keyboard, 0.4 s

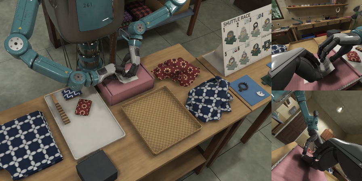R -15 909 853, 58 73 35, 67 -68 30, 18, tips 15 30 125, 21 63 125, 4 63 125. L 8 920 886, -50 83 -25, -53 -6 84, 23, tips 15 -27 124, 21 -66 125, 5 -64 123. Base. Camera 1012, 6 76 64, 100 -7 0

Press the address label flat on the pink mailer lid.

R> a12 r1 s8 x1 L> d2 r1 w1 z2 middle -1 -1 1
